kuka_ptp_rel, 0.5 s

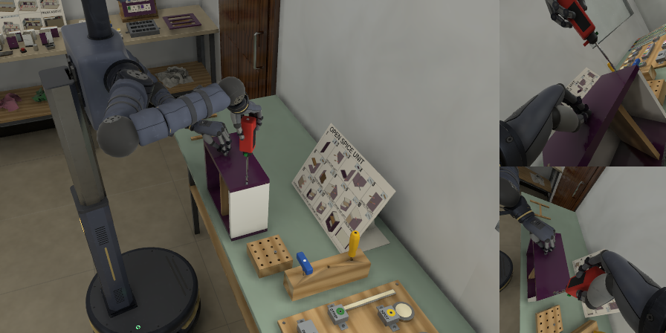R joints 66 116 -58 125 123 -60 -36, 333 -407 1311, 2 -3 -100, 74 68 0, 27, tips 8 26 123, 24 59 123, 0 77 126, -14 78 123, -28 65 109. L joints 34 0 -85 109 -16 -63 54, 349 -241 1121, 35 -37 -86, -59 63 -51, 0, tips 16 -47 121, 24 -50 125, 7 -49 124, -10 -41 62, -21 -40 57. Torso joints 927. Base. Camera -183 -1413 2086, 37 69 -63, 88 -47 1

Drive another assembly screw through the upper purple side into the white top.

R: PTP_REL {A1 -0.03, A2 0.00, A3 -0.72, A4 0.00, A5 0.03, A6 0.67, A7 -0.21}
R: GRIP(11.9)
R: SET_thumb({thumb_x 1.6, thumb_y -0.9, thumb_z 0.4})
R: SET_index({index_x 0.0, index_y -1.0, index_z 0.3})
R: SET_middle({middle_x 0.0, middle_y -1.0, middle_z -0.3})
R: SET_ring({ring_x 0.3, ring_y 1.0, ring_z -0.7})
L: PTP_REL {A1 0.05, A2 -0.03, A3 0.04, A4 -0.09, A5 0.08, A6 0.05, A7 -0.01}
